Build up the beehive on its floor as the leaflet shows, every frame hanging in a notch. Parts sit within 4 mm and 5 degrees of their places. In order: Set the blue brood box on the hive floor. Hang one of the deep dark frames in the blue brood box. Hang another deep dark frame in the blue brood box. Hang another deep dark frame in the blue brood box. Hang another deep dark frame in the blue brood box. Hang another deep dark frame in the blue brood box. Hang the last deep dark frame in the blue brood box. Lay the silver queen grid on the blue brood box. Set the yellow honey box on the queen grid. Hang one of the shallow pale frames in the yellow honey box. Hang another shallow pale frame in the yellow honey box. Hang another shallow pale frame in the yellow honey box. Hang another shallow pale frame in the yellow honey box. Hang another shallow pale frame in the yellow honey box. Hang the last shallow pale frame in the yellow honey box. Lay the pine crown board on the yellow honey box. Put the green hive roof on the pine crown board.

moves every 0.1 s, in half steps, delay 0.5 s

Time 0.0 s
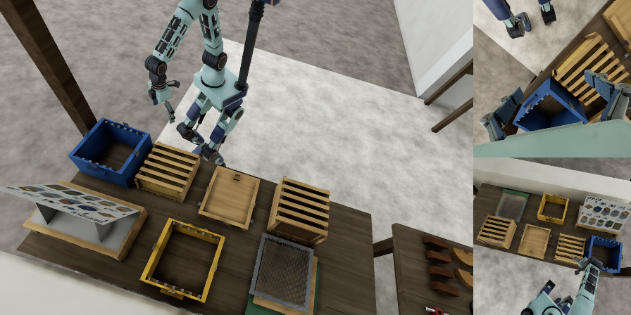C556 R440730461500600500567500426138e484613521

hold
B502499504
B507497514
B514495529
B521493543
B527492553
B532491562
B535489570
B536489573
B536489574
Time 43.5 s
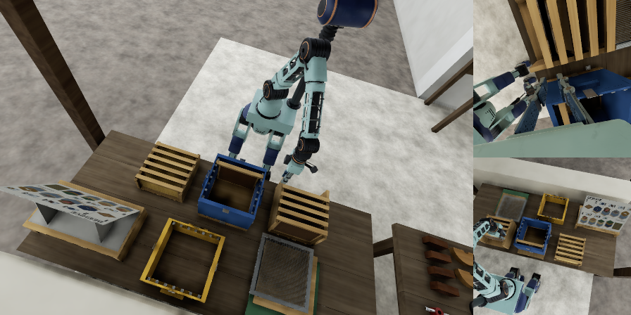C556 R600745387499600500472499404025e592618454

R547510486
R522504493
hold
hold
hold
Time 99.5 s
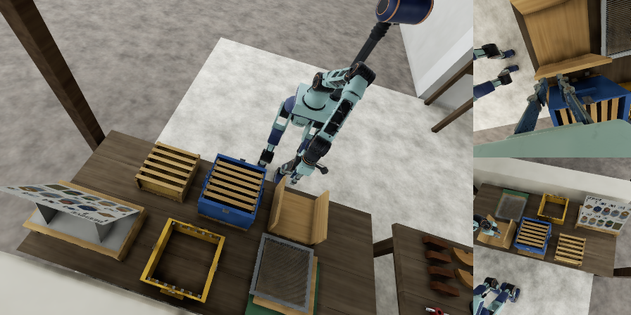C556 R606741385498600500473499404025e650638454

R501506478488500505500
R503512466478502507500
R500516452470502511500
R500514446467502513500
R502516442465502514500
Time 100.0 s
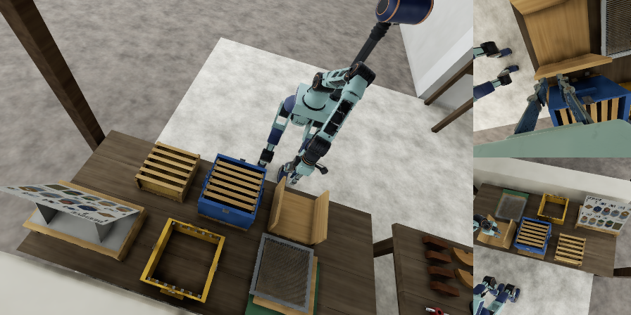C556 R606741385498600499473499404025e650638454

R502518442463502514500
R502516442463502514500
R500514442465502514500
R499516440463502514500
R501518440463502514500
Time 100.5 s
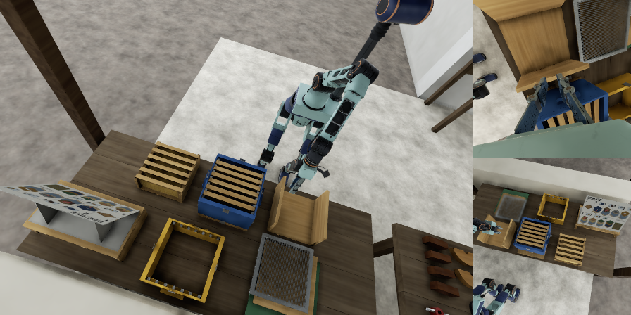C556 R606745373489596476473473407025e653635456

R500518442463502514500
R502518442465502514500
R500516442464502512500
R504520442462502512500
R502526444462502512500
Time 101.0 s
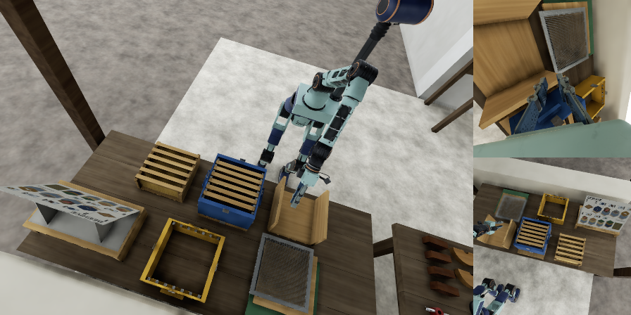C556 R607749357477581445477441423025e652636456

R504546452468500509500
R501564466478500507500e486586453
R499574482488500505500
R502580494
R500582500
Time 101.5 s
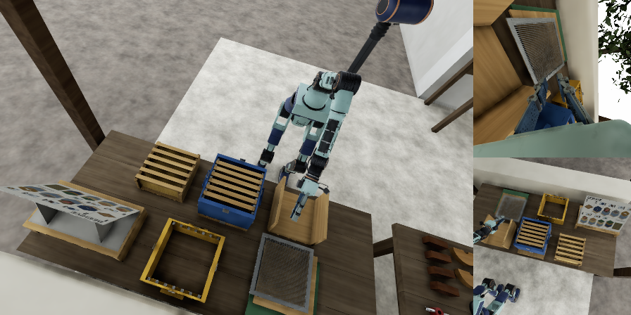C556 R607754342467555424484417447025e639645450

R500578500
R500564500
R500548502
R500524502
R500506500
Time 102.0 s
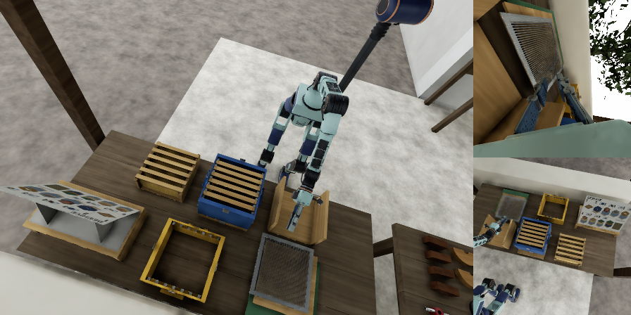C556 R607773335464543417488410459025e634666439

hold
hold
R500514498
R500526494
R495530482
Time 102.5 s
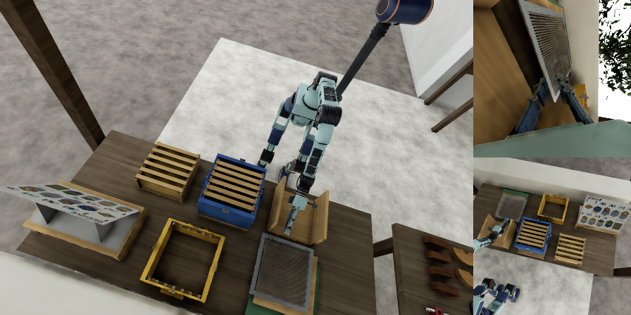C556 R607785335465543417488410459025e633678435

R489522472
R487518473
R489514476
R489512478
R491510478
R491512478
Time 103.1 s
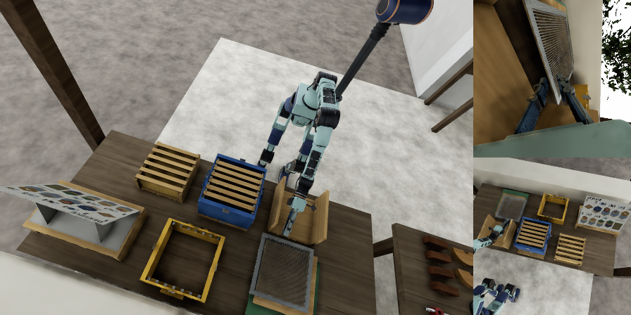C556 R607790333465543417488410459025e633683434

R493510480
R496506490
hold
hold
hold
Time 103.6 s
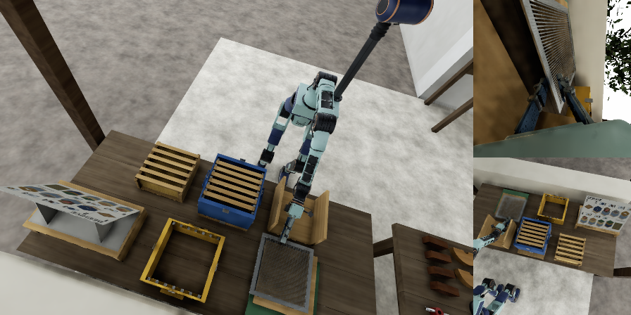C556 R604794326465543417488410459025e633691433

R500500500500500500475
hold
hold
hold
hold
hold
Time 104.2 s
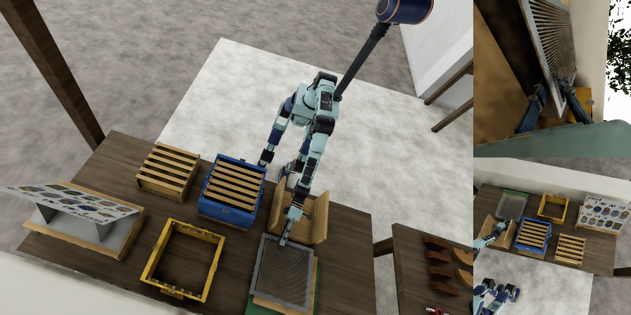C556 R603795324465543417488410459025e633694433

R500502500
R500488502504500500500
R500472502500500500500
R500462502494500502500
R500458502488500505500
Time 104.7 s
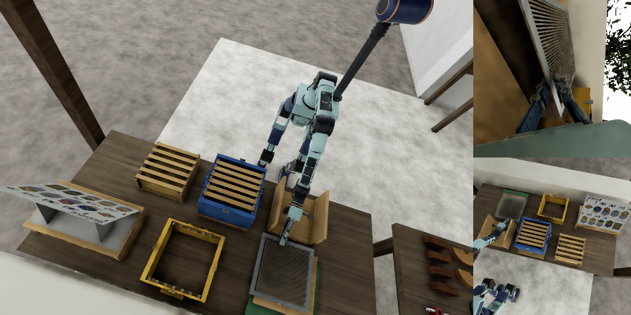C556 R602794324464541416488409460015e632694433

R500456500482500507500
R498450496480500507500
R498432498488500505500e504460504
R498406498e508420510
R498386496
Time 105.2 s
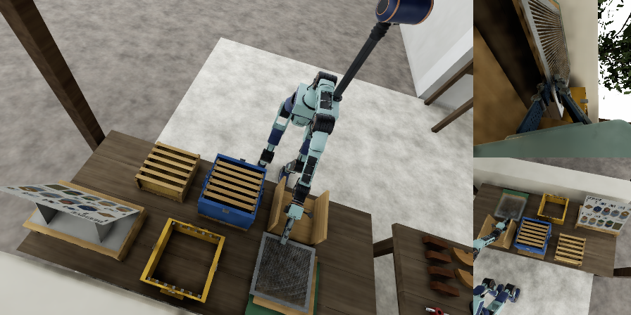C556 R602789324464536414489407466011e632691434

R500384498498500500500
R494390506
R487396519
R472414541
R459436564
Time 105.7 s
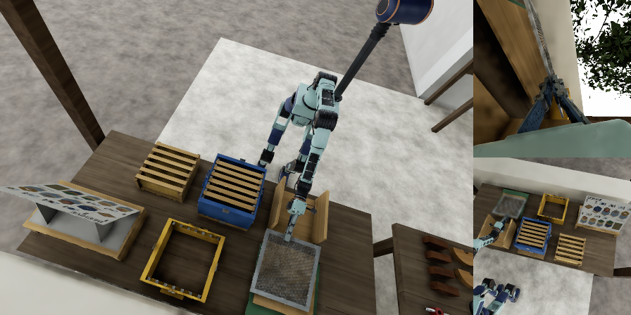C556 R602772324463523410493403478004e632683435

R447456578
R444468584
R442476589
R440480591
R442482587
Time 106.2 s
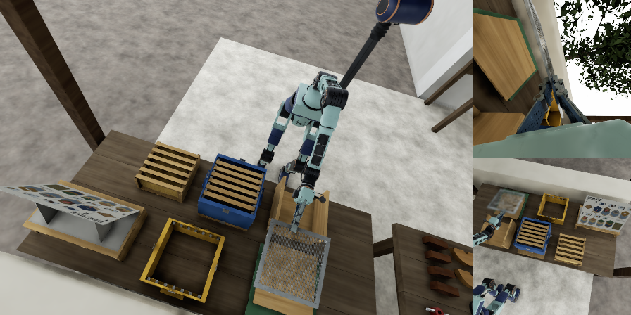C556 R600744328463523410493403478004e631658444

R444484586e476472541
R444484588
R442482589
R440482589
R440484591
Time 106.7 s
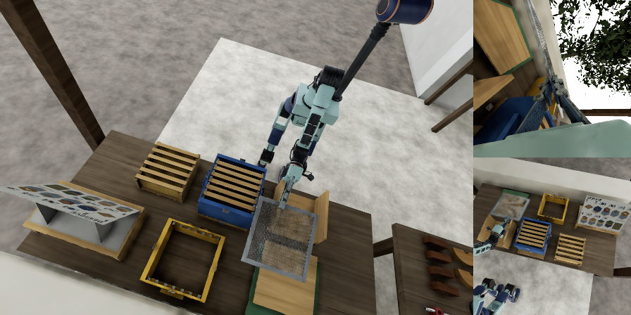C556 R585736352463523410493403478004e622644458

R442484589
R440482589
R442484591
R442484589
R442488591498502502500e480496537
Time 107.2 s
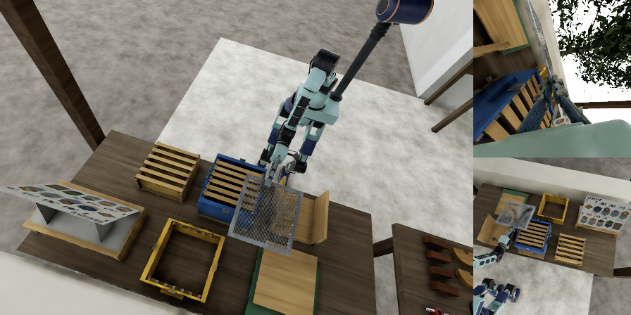C556 R569731376463523410493403478004e615636471

R442492589
R447510582
R455524570
R466530549
R481528529
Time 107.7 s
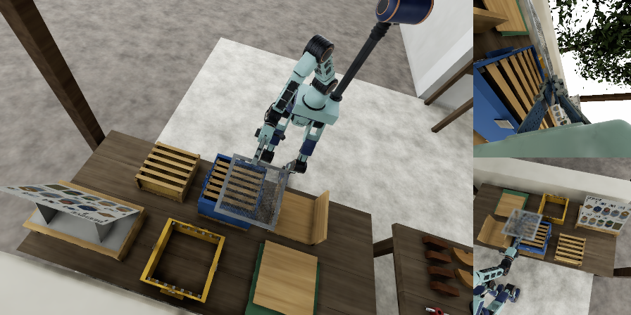C556 R554727400463523410493403478004e608631485

R493518512
hold
R500498500
R500498500496500500500
hold
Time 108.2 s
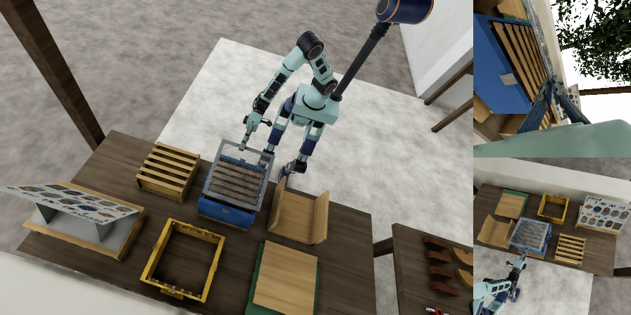C556 R541731420463523410494403478004e600634492

hold
R500512500
R500528500
R500534498
R500528498498498500500
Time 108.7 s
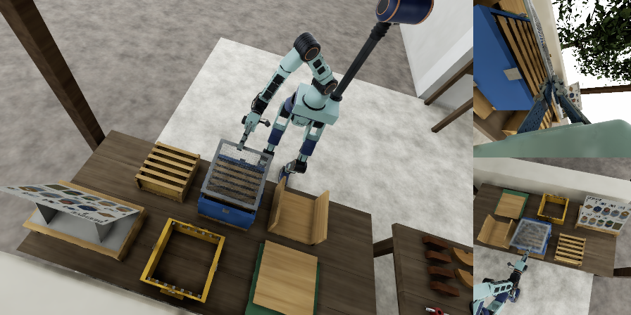C556 R540733422463522410494403478004e598636492

R502516500
hold
hold
hold
R500510504498500500500
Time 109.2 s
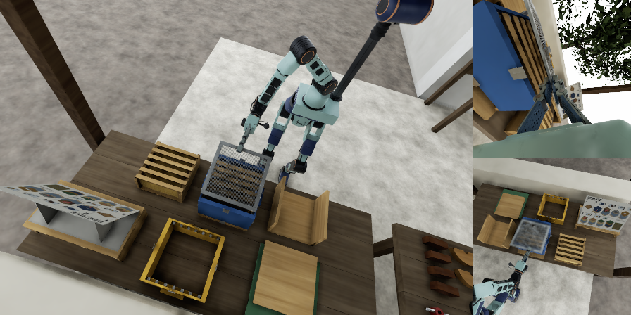C556 R540738422463522410494402479004e595640490

R502522506494500500500
R500530506490500500500
R500530506488500503500
R502532504488500503500
R502530504488500503500
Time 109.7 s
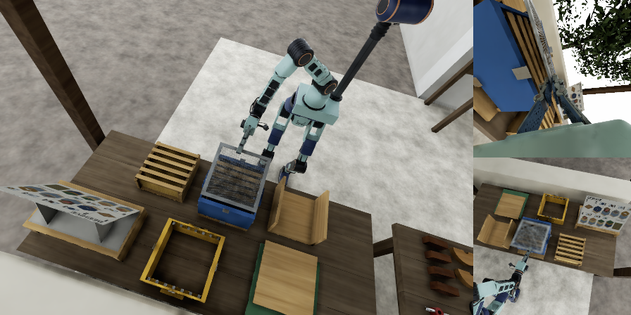C556 R540740422463521410494402479004e593642490

R502524504490500502500
R502518504492500500500
R502510502
hold
hold
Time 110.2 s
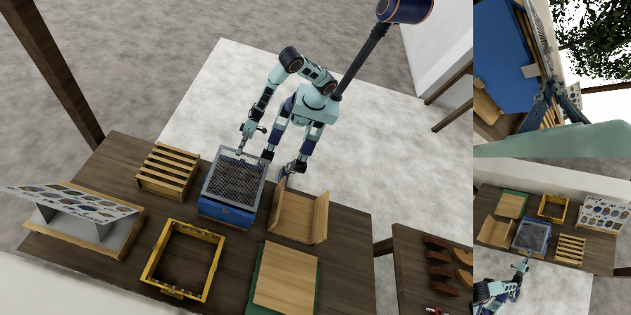C556 R540748423463513408496401488004e585653489

R500502500500500500511
hold
hold
hold
R502498508
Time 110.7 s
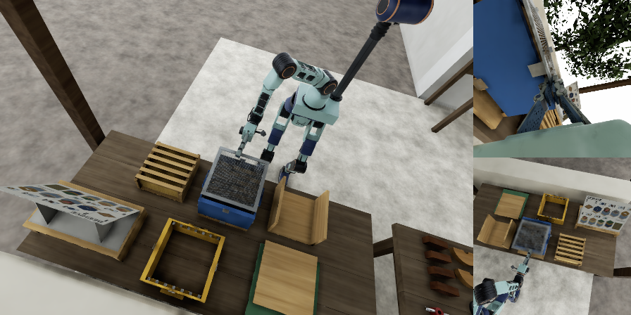C556 R540752424463507407498400494004e581660489

R505498520
R509496534e500494508
R514496541
R511492534
R505484518
